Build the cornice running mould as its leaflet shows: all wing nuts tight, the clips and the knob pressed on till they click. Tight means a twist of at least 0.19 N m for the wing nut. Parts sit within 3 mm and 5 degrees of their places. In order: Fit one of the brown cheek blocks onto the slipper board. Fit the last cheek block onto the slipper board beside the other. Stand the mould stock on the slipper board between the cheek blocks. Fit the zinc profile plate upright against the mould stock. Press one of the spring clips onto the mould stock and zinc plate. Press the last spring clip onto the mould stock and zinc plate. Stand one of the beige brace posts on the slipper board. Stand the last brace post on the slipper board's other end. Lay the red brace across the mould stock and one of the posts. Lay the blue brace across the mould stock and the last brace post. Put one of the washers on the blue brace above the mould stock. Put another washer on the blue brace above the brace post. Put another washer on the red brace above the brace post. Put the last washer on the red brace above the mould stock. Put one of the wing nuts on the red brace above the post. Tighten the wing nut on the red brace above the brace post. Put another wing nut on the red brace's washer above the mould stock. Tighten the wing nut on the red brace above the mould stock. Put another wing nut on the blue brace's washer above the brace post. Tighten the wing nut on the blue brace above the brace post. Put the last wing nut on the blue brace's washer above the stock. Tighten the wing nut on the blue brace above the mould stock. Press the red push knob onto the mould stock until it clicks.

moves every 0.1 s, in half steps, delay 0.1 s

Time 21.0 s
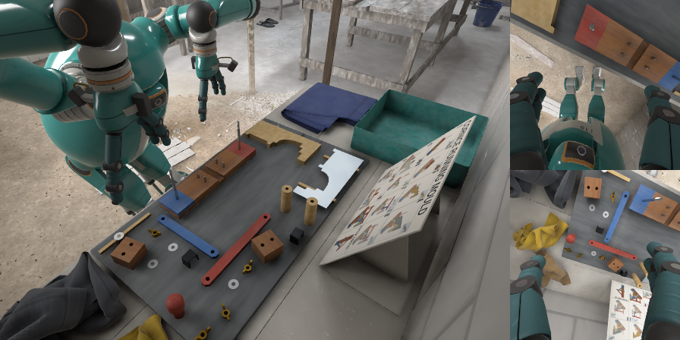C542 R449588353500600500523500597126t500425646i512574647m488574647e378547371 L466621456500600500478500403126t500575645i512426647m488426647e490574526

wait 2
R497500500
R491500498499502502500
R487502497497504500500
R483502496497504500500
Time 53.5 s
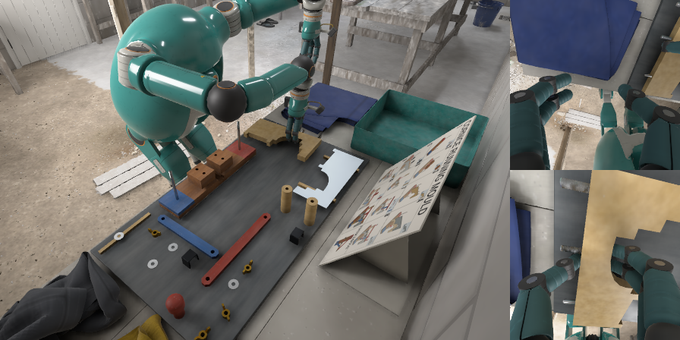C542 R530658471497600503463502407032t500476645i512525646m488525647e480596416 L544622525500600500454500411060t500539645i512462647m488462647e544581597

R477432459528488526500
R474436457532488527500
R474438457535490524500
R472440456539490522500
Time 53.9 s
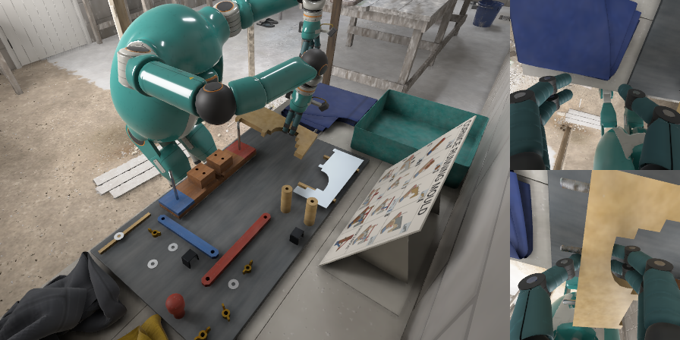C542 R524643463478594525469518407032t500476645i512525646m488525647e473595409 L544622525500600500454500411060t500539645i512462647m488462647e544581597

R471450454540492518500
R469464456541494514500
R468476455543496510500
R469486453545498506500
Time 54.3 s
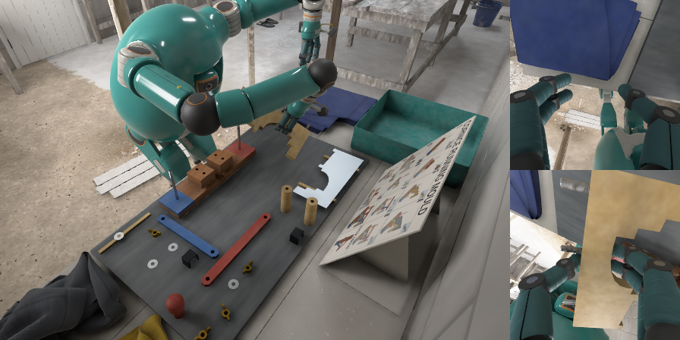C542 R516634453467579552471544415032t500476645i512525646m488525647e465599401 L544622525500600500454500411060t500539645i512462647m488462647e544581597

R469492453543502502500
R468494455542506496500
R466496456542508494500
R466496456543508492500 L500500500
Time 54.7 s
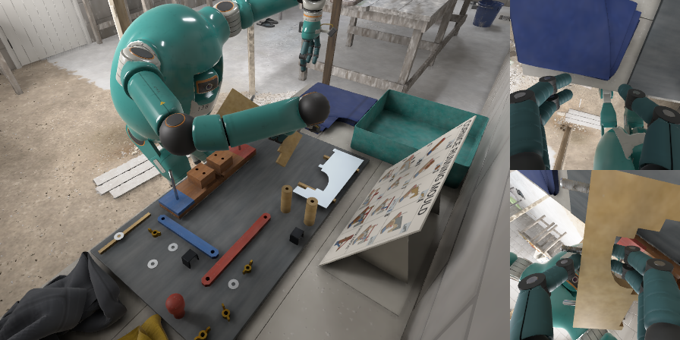C542 R509632444471559575470569434032t500476645i512525646m488525647e452607393 L544622525500600500454500411060t500539645i512462647m488462647e544581597

R466496456539512488500
R466496456534518484500e421518470
R465496458534520481500e417516474
R465496458531522479500t500531485m500473489e413514479
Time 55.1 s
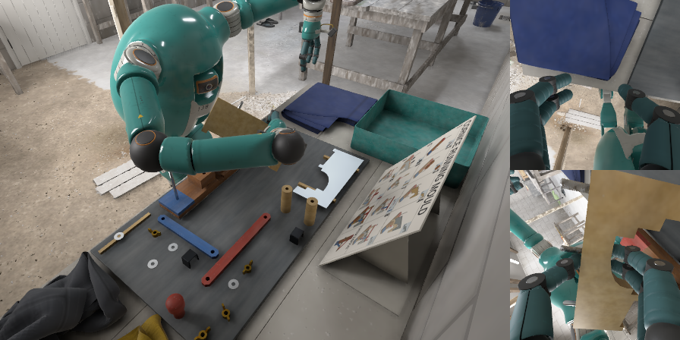C542 R502631435487538592474588460032t500476645i512525646m488525647e435612387 L544622525500600500454500411060t500539645i512462647m488462647e544581597

R465496458528524476500
R467498459525526477500
R467496459521528476500
R465496460516530474500
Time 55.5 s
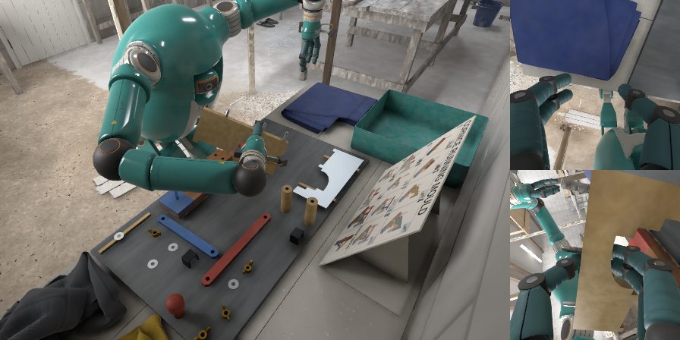C542 R495630426512520597486597481032t500476645i512525646m488525647e416613384 L544622525500600500454500411060t500539645i512462647m488462647e544581597

R467496462513532472500
R467496462510532472500
R466494463506532474500
R467494464502534473500e429448510
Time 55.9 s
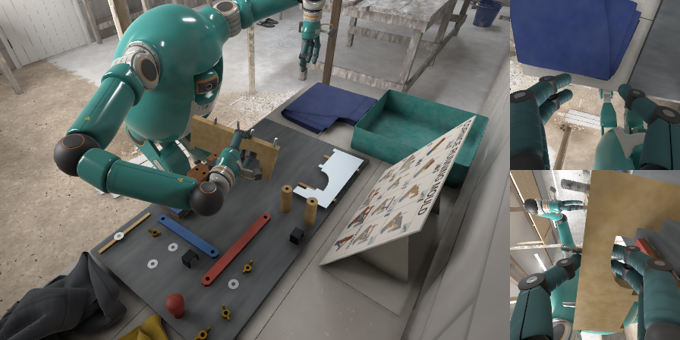C542 R489628417538508592504599490032t500476645i512525646m488525647e397608385 L544622525500600500454500411060t500539645i512462647m488462647e544581597

R470496467499534476500
R472498471498530477500
R480510480499522483500
R488518487499512492500
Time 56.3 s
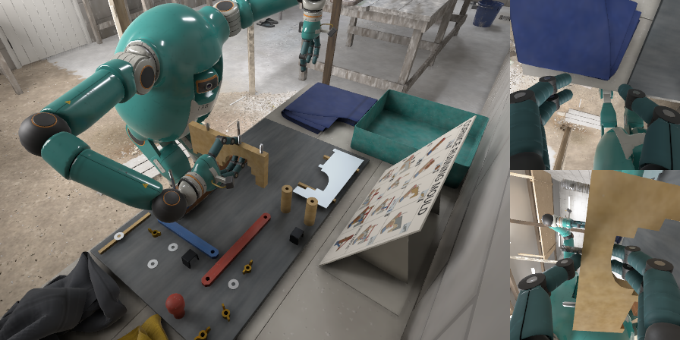C542 R484629411559501581518597486032t500476645i512525646m488525647e386598388 L544622525500600500454500411060t500539645i512462647m488462647e544580597

R495514493500506497500
R498504499
hold
hold
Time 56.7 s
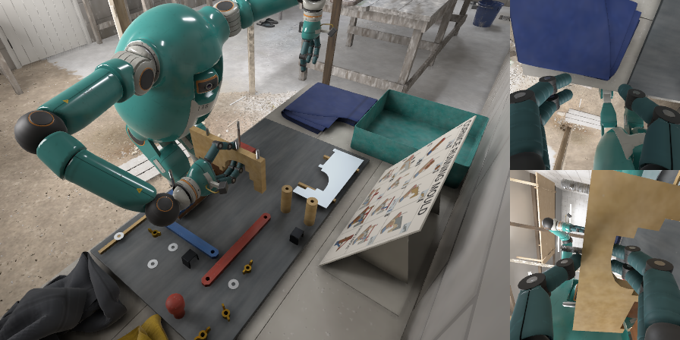C542 R483630410561500579519597485032t500476645i512525646m488525647e385598388 L544622525500600500454500411060t500539645i512462647m488462647e544580597

R502514501500498506500
R502526501501496511500
R501522498
R500510500
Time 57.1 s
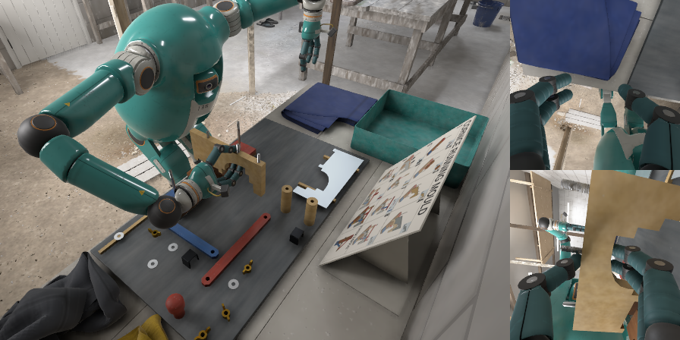C542 R483635410559503581515598486032t500476645i512525646m488525647e386601388 L544622525500600500454500411060t500539645i512462647m488462647e544580597

R500506500
R500508500
R500510500
R500510500t500530486i500474490m500472488
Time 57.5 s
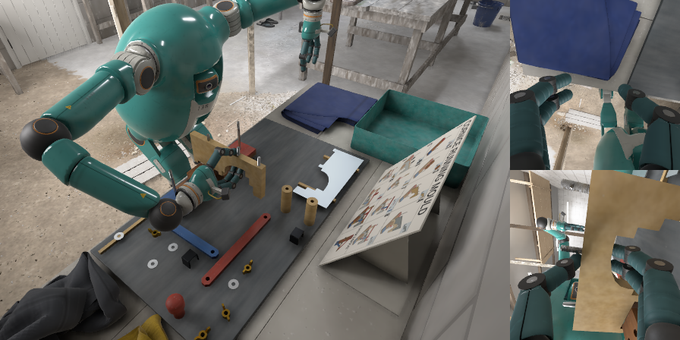C542 R483636410559503581515598485032t500476645i512525646m488525647e386603388 L544622525500600500454500411060t500539645i512462647m488462647e544580597

R500508500
R499508502
hold
hold
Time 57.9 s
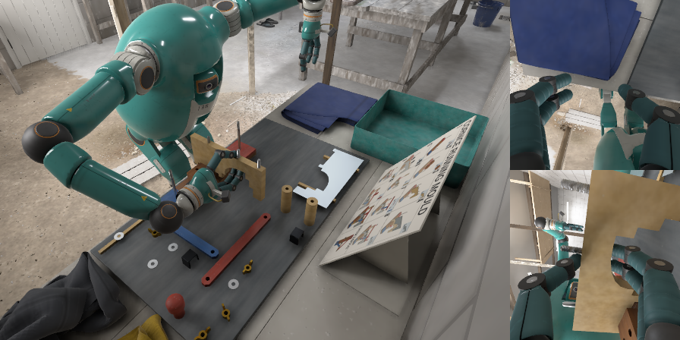C542 R483638410559503580515598486032t500476645i512525646m488525646e386604388 L544622525500600500454500411060t500539645i512462647m488462647e544580597

hold
R500510500500502500500
R500522500
R500526500500502500500
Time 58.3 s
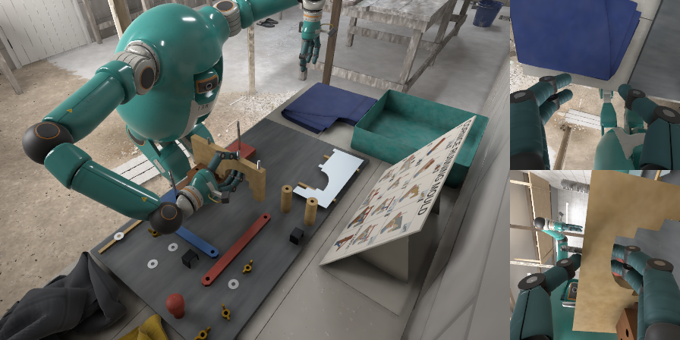C542 R483640410560503580515598485032t500476645i512525646m488525646e386606388 L544622525500600500454500411060t500539645i512462647m488462647e544580597

R500522500
R500516500
R500512500
R500510500
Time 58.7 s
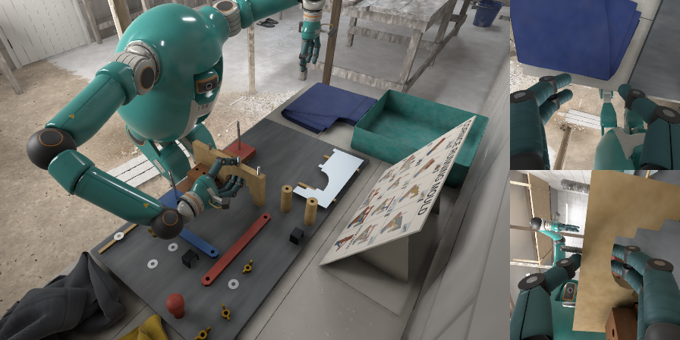C542 R483644410561503580515598485032t500476645i512525646m488525646e386609388 L544622525500600500454500411060t500539645i512462647m488462647e544580597

R502510501
R502508501
R502508501
hold
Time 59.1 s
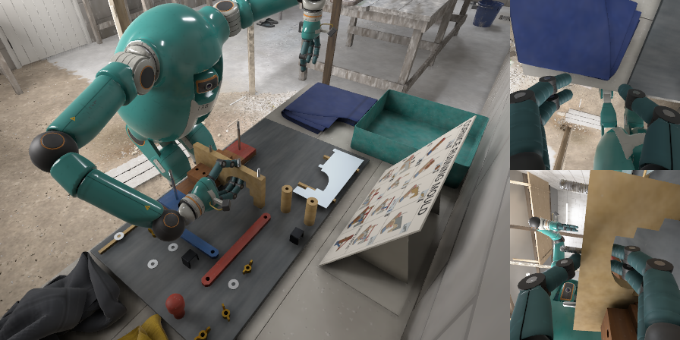C542 R483646410560503580516598485032t500476645i512524646m488524646e386611389 L544622525500600500454500411060t500539645i512462647m488462647e544580597

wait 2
R498502499i500476491m500474489
R498500499t500524491i500482494m500480493
R500500500500500500500t500508498i500494499m500493499
Rt500499500i500501500m500501500
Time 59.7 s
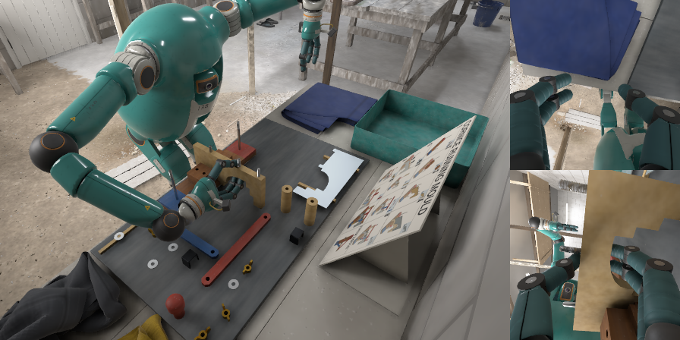C542 R483646410560503580516598485032t500475645i512524646m488524646e386611389 L544622525500600500454500411060t500539645i512462647m488462647e544580597

Rt500498500i500502500m500502500
Rt500497500i500503500m500503500
Rt500497500i500504500m500504500
Rt500494500i500506500m500506500
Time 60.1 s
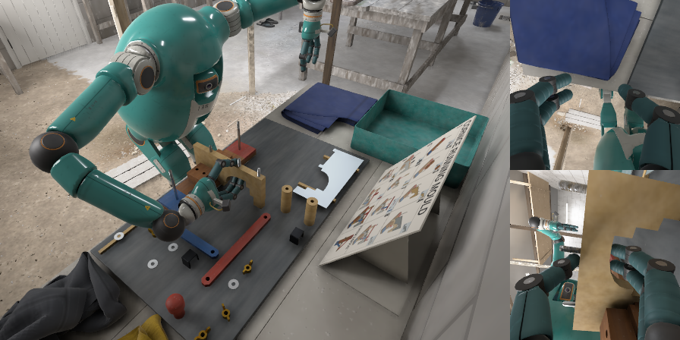C542 R483646410560503580516598485039t500471645i512528646m488528646e386611389 L544622525500600500454500411060t500539645i512462647m488462647e544580597

hold
hold
hold
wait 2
R489500485e503486497
